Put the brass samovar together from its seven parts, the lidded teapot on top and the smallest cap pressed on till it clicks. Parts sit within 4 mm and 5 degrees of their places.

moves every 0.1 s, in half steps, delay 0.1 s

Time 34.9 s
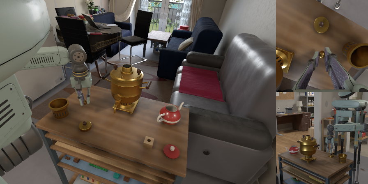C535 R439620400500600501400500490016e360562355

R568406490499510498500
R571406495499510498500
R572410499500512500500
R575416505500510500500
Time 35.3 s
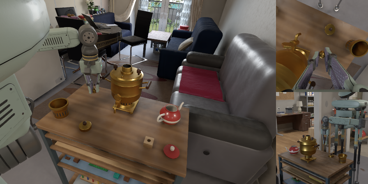C535 R453601399500600500400500498016e371552363

R581416510500510500500
R584422516500510500500
R587430524500510500500
R587450532
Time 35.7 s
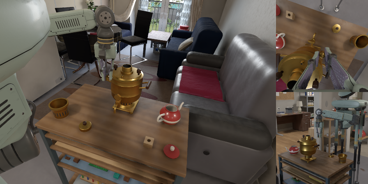C535 R470585402499600500400499505016e388543371

R579474536
R553502529502500499500
R527520519
R508518509
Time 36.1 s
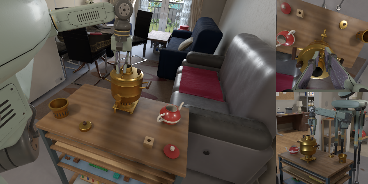C535 R482583408499600500400499506016e400542376

hold
hold
hold
R498504501
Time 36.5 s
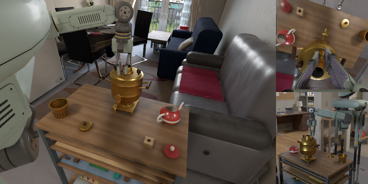C535 R482584408500600500400500506016e400542376

R497506503
R496508501
R497510500
R500512500
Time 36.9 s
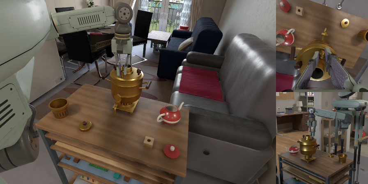C535 R482586408500600500400500506016e399543377

R500512500
R500500500
hold
hold
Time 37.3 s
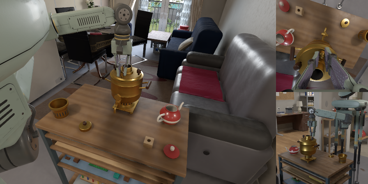C535 R482586408500600500400500506016e399543377

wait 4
R500502500
R500506500
R500508500
hold
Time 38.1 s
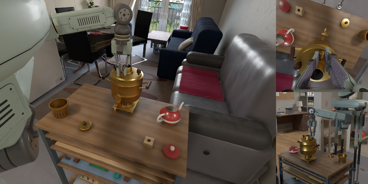C535 R482586408500600500400500506016e399543377

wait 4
R498506501
hold
R501508502
hold
hold
R503506500
hold
R502508499
hold
